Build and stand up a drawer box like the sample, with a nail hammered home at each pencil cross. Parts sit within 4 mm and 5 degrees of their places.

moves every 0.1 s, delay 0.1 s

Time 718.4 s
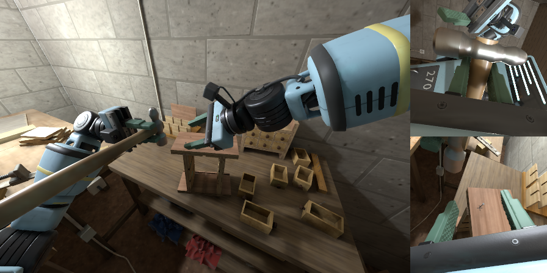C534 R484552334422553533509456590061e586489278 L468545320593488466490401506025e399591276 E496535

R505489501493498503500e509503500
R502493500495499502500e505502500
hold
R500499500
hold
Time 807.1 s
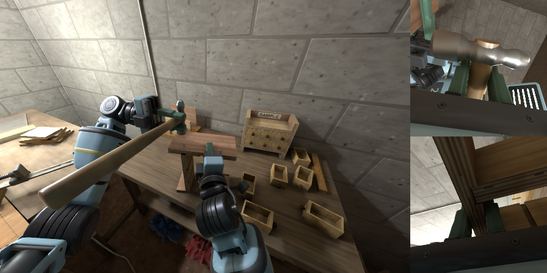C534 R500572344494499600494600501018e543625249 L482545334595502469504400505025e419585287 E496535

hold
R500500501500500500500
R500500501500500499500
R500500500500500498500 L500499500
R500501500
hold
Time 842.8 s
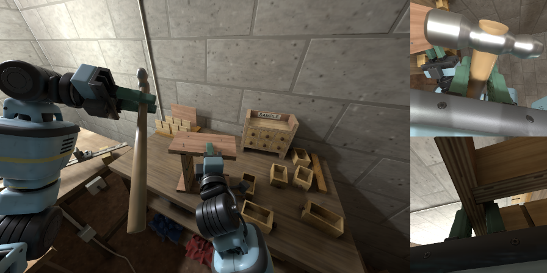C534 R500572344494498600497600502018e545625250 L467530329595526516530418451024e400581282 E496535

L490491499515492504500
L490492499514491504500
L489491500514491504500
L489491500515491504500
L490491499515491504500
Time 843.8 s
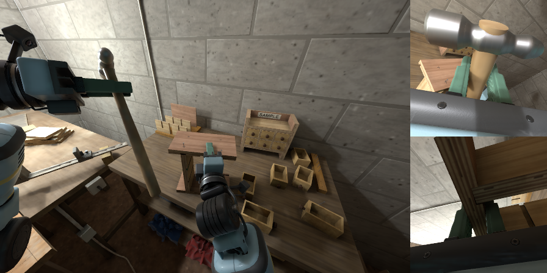C534 R500572344494498600497600502018e545625250 L455521328579518559561461431024e389581275 E496535

L489490499515491505500
L489489498515491505500
L489490498515491504500e497505494
L489490498514492504500e498507494
L491491499513493503500
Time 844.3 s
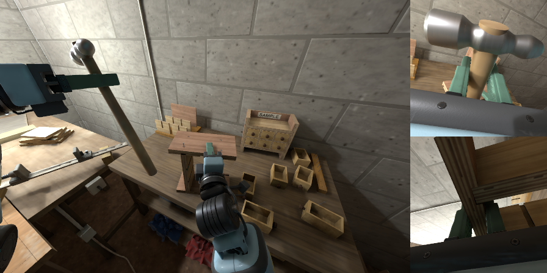C534 R500572344494498600496600502018e545625250 L449516327566505575575485435024e387584272 E496535

L492492499511493503500
L494494499509495502500
L495495499507496502500
L497497499
hold
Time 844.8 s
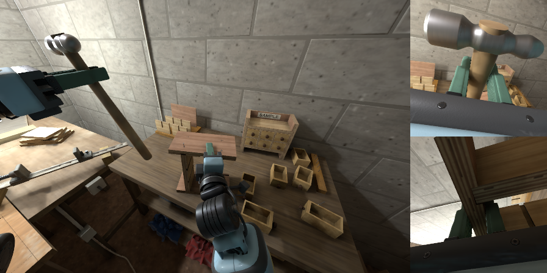C534 R500572344494498600497600502018e545625250 L446513327558495581581500442024e385586269 E496535

L500499501500500500500
hold
L501500500500500500508
hold
hold
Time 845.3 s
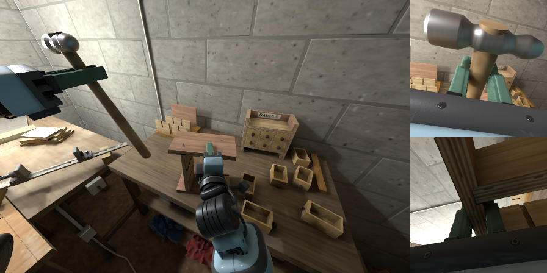C534 R500572344494498600497600502018e545625250 L446513326558495581581500442024e385586269 E496535

hold
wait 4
L500500501500500500510
L500500501500500500505
hold
hold
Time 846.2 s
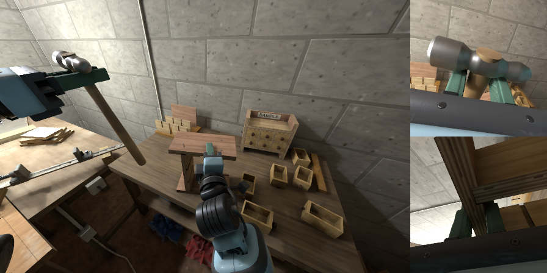C534 R500572344494498600496600502018e545625250 L446513327558495581581500442029e385586269 E496535

hold
hold
L500499500499500501500
L500500500497500503500
L500501500496500503500
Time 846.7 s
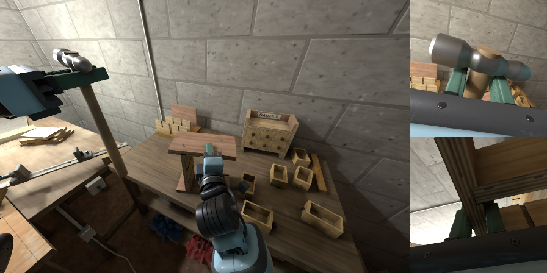C534 R500572344494498600496600502018e545625250 L446513327558497581581500442029e385584270 E496535

hold
hold
hold
L500499501500500500471
hold
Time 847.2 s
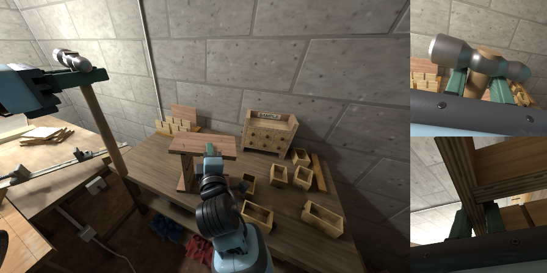C534 R500572344494498600497600502018e545625250 L446513327558500581581500442029e384583270 E496535

hold
L500500500
hold
hold
hold
hold
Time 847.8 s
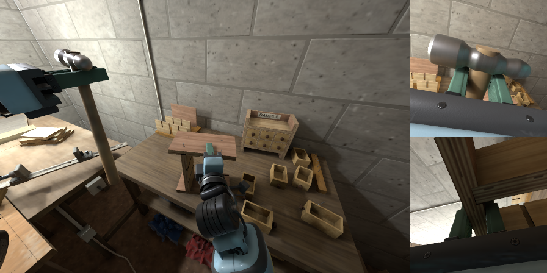C534 R500572344494498600497600502018e545625250 L446513327558500581581500442025e384583270 E496535

L500499500
hold
hold
L500499500
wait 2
L503502501497502500500
L505504502493504499500
L508506503490506497500e505496508
L510508503487507497500e507496509
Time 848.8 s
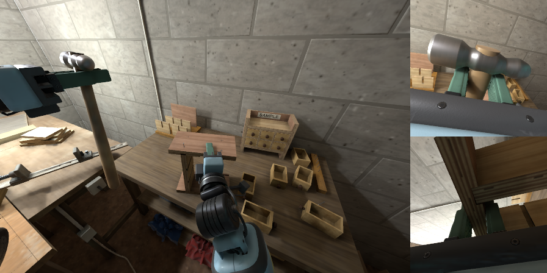C534 R500572344494498600497600502018e545625250 L448514327562505578578493438025e385582272 E496534

L511510504485508496500
L511509504485508496500
L512511504484508496500
L512510503484509496500
L512510503484509496500
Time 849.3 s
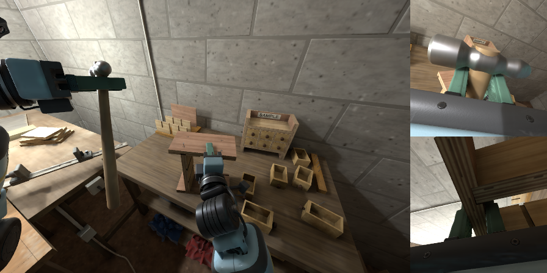C534 R500572344494498600497600502018e545625250 L454521329575521563566467433025e388579276 E496535

L511509503484509496500
L511509503485508496500
L511509503485508496500
L511509503484509496500
L511509503484509495500e513500509
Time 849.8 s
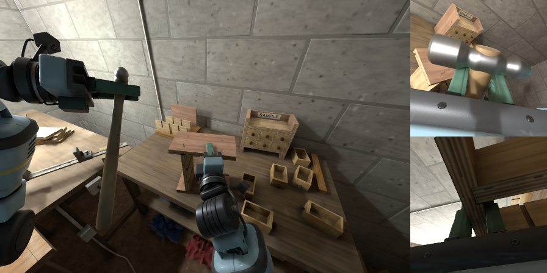C534 R500572344494498600497600502018e545625250 L460526331585530543552443437025e393578280 E496535

L511509502484508496500e514501508
L511508502484508496500
L511507502485509496500
L511509503485509496500
L510508503485508496500
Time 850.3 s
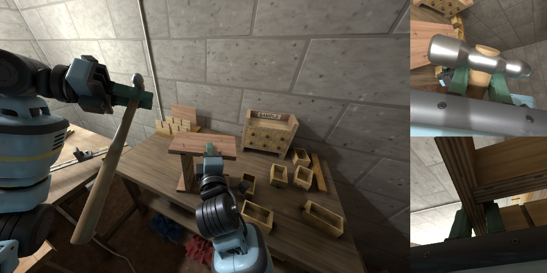C534 R500572344494498600497600502018e545625250 L466531332593531519536422450025e400578283 E496535

L511507503484508496500
L510507503484508496500
L510507502484509495500
L510507502484509495500
L510507503484508496500
